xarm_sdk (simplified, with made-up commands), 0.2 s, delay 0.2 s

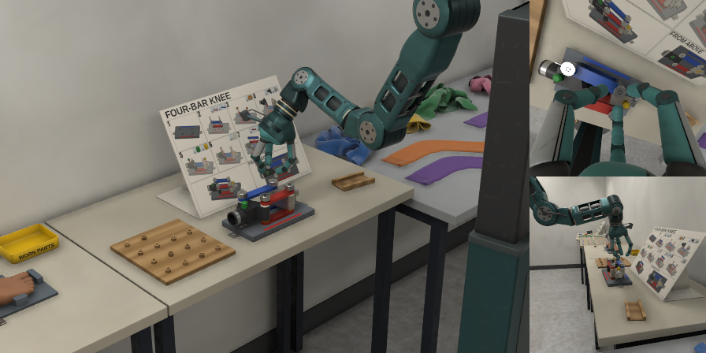R 559 -40 137, 23 -3 -97, -23 -97 -3, 33, tips 0 -25 152, 21 12 152, -22 12 152. Base. Camera -677 1552 1052, 56 -71 -42, -79 -62 -1
arm.set_servo_cartesian([558.9, -39.7, 137.3, -178.4, -13.5, -13.9])
arm.set_gripper_position(190)
arm.move_thumb(0.0, -25.1, 152.4)
arm.move_index(21.2, 12.2, 152.3)
arm.move_middle(-21.5, 12.4, 152.1)
base.move(0.0, 0.0, 0.0)

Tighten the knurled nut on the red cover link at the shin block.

arm.set_servo_cartesian([560.4, -30.0, 141.1, -197.4, -26.6, 31.9])
arm.set_gripper_position(193)
arm.move_thumb(0.0, -24.3, 151.6)
arm.move_index(21.7, 12.2, 152.4)
arm.move_middle(-21.6, 12.3, 152.0)
